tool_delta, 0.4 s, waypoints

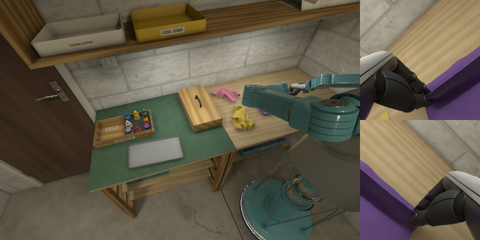R 710 767 852, -5 100 -1, -27 0 96, 0, tips 13 42 126, 17 54 126, 2 47 125. L 509 768 804, 5 100 1, 27 -1 -96, 0, tips 12 -40 125, 21 -49 125, 4 -50 125. Base. Camera 1609, -4 75 66, 100 6 0

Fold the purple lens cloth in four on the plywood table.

R498510515500500500500t505530487i503481492m503493495 L499489515500500500500t505473488i498518492m501508496 B500500500
